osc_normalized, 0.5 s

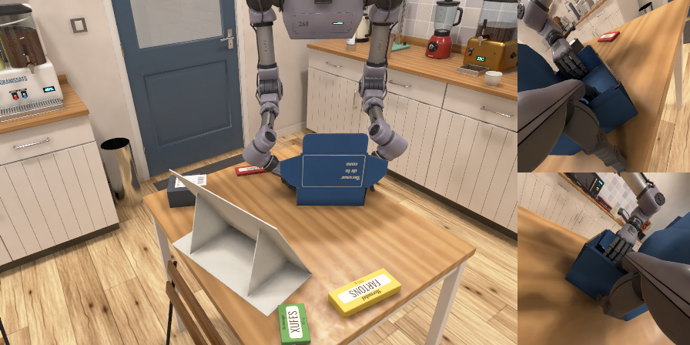R 328 -79 23, -1 25 -97, -8 97 25, 3, tips 16 43 120, 22 60 124, 5 61 124, -12 62 121, -32 67 109. L 301 152 16, 0 -1 -100, -6 100 -1, 96, tips 15 12 123, 26 -104 124, 5 -105 125, -16 -106 122, -40 -102 103. Base. Camera 1527 -46 810, -85 -12 -51, -12 99 -4

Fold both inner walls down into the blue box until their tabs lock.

[0.000, 0.000, 0.000, 0.000, 0.000, 0.000, 0.99, 0.000, 0.000, 0.000, 0.000, 0.000, 0.000, 0.000, 0.000, 0.000, 0.000, 0.000, 0.000, 0.000, 0.000, 0.000, 0.015, -0.009, 0.039, -0.044, -0.007, -0.011, -0.75, -0.002, -0.072, 0.009, -0.002, 0.010, -0.001, 0.000, 0.085, -0.002, 0.007, 0.071, -0.002, 0.013, 0.047, 0.027, 0.000, 0.000, 0.000]
